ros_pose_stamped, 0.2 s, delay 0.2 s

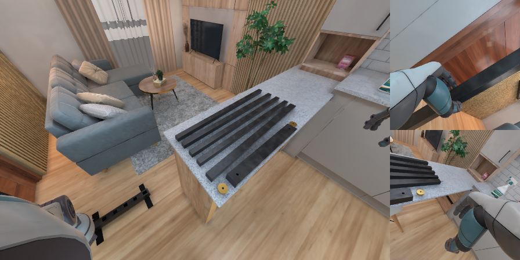R 802 -548 1001, 0 -1 -100, 100 0 0, 75, tips 22 10 153, 30 105 155, 6 106 155. L 78 868 463, 54 84 -2, 84 -54 0, 34, tips 21 -31 153, 30 -85 154, 6 -86 154. Base. Head 20 46. Camera 212 29 1392, 65 24 -72, 34 -94 0
right_pose: {position: {x: 0.8022, y: -0.5485, z: 1.0010}, orientation: {x: 0.706, y: 0.708, z: -0.001, w: 0.003}}
right_gripper: {position: 0.0747}
right_thumb: {thumb_x: 0.0215, thumb_y: 0.0103, thumb_z: 0.1532}
right_index: {index_x: 0.0299, index_y: 0.1051, index_z: 0.1548}
right_middle: {middle_x: 0.0059, middle_y: 0.1057, middle_z: 0.1546}
left_pose: {position: {x: 0.0780, y: 0.8680, z: 0.4626}, orientation: {x: -0.625, y: -0.342, z: -0.617, w: 0.335}}
left_gripper: {position: 0.0335}
left_thumb: {thumb_x: 0.0211, thumb_y: -0.0312, thumb_z: 0.1526}
left_index: {index_x: 0.0303, index_y: -0.0847, index_z: 0.1543}
left_middle: {middle_x: 0.0057, middle_y: -0.0856, middle_z: 0.1542}
base: {forward: 0.0000, left: 0.0000, turn_left: 0.000}
head: {pan: 0.350, tilt: 0.803}

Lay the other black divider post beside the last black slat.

right_pose: {position: {x: 0.8021, y: -0.5492, z: 1.0001}, orientation: {x: 0.706, y: 0.708, z: -0.001, w: 0.002}}
right_gripper: {position: 0.0745}
right_thumb: {thumb_x: 0.0214, thumb_y: 0.0111, thumb_z: 0.1533}
right_middle: {middle_x: 0.0059, middle_y: 0.1053, middle_z: 0.1547}
left_pose: {position: {x: 0.1182, y: 0.8439, z: 0.5286}, orientation: {x: -0.638, y: -0.347, z: -0.597, w: 0.341}}
left_gripper: {position: 0.0187}
left_thumb: {thumb_x: 0.0255, thumb_y: -0.0681, thumb_z: 0.1395}
left_index: {index_x: 0.0297, index_y: -0.0601, index_z: 0.1464}
left_middle: {middle_x: 0.0062, middle_y: -0.0720, middle_z: 0.1498}
base: {forward: -0.0001, left: 0.0000, turn_left: 0.000}
